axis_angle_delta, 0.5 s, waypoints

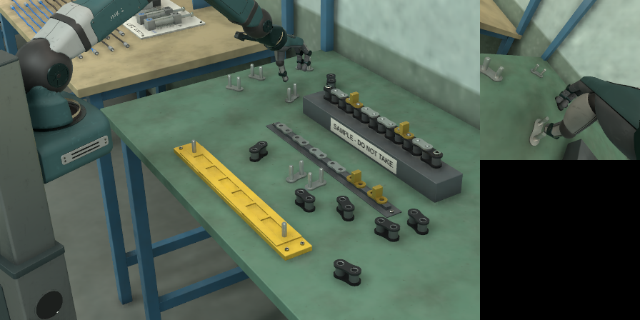R 810 3 78, 17 0 -99, 98 -2 17, 50, tips 15 14 124, 21 79 125, 4 79 125. Base. Camera -682 -1305 950, 60 62 -50, 70 -72 -5

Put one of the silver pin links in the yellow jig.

position: -0.6 0.7 -2.0; rotation: 0.14 -0.04 0.99 0.6; gripper: 5.0; thumb: 0.0 0.0 0.0; index: 0.0 0.0 0.0; middle: 0.0 0.0 0.0
